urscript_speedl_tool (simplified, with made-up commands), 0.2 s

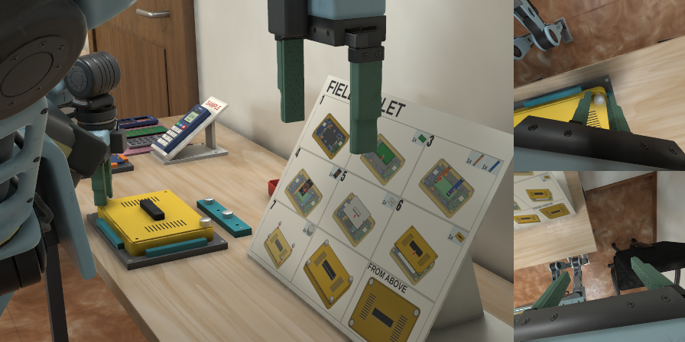R 52 182 696, 0 100 -1, 42 -1 -91, 110. L -279 472 1366, 0 100 0, 8 0 100, 28. Base. Camera 1283, -1 31 95, 100 3 0

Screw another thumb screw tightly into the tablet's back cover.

right: speedl(in_tool([0.000, 0.000, 0.000, 0.00, 0.00, 0.00]), a=5)
right: rq_move(0)
left: speedl(in_tool([-0.006, 0.005, -0.041, 0.00, 0.00, -0.26]), a=5)
left: rq_move(189)
set_base([0.000, 0.000, 0.00])
